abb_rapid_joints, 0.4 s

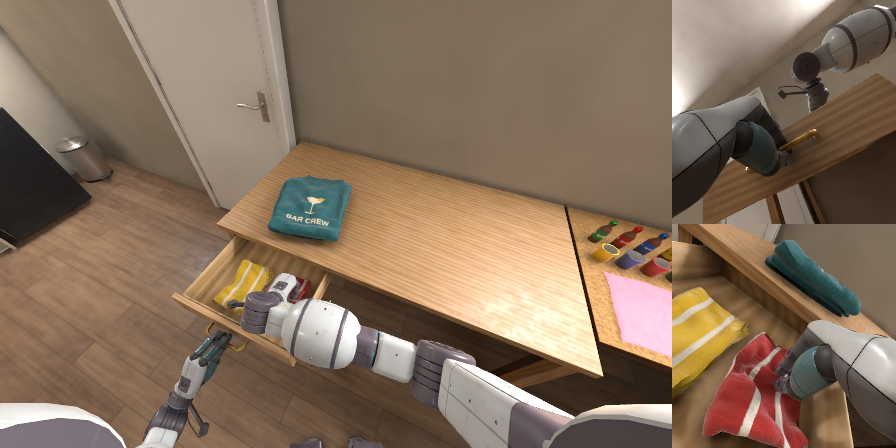R joints 31 6 -74 90 -18 -93 90, 488 171 718, 9 -4 -100, 94 -32 10, 0, tips 21 44 154, 30 62 155, 5 64 155. L joints -20 18 9 75 -14 72 33, 349 352 717, 88 -40 -25, -23 10 -97, 0, tips 21 -49 152, 28 -61 153, 7 -58 151. Torso joints 568. Base. Head 0 49. Camera 107 0 1546, 66 0 -75, 0 -100 0
T_ROB_R: MoveAbsJ [31.2,5.6,-74.0,90.3,-17.6,-93.0,90.0], vmax, fine, tool0;
T_ROB_R: g_MoveTo 0.0;
T_ROB_R: Set_thumb [21.1,43.9,154.2];
T_ROB_R: Set_index [30.3,62.3,154.8];
T_ROB_R: Set_middle [5.1,64.4,154.8];
T_ROB_L: MoveAbsJ [-20.4,17.6,9.4,74.8,-14.5,71.9,33.3], vmax, fine, tool0;
T_ROB_L: g_MoveTo 0.0;
T_ROB_L: Set_thumb [20.6,-49.0,152.3];
T_ROB_L: Set_index [28.3,-61.3,152.8];
T_ROB_L: Set_middle [6.6,-58.4,151.0];
Set_torso [568.0];
Set_base [0.0,0.0,0.0];
Set_head [0.1,48.6];

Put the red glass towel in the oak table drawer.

T_ROB_R: MoveAbsJ [31.7,5.6,-77.0,89.5,-23.0,-93.7,92.3], vmax, fine, tool0;
T_ROB_R: Set_thumb [25.3,78.4,139.8];
T_ROB_R: Set_index [27.9,40.3,144.8];
T_ROB_R: Set_middle [6.8,53.8,149.6];
T_ROB_L: MoveAbsJ [-21.0,17.7,9.4,75.2,-14.5,71.5,33.4], vmax, fine, tool0;
T_ROB_L: g_MoveTo 0.3;
T_ROB_L: Set_thumb [24.7,-77.1,140.2];
T_ROB_L: Set_index [29.0,-47.4,146.4];
T_ROB_L: Set_middle [6.9,-56.9,149.8];
Set_torso [569.2];
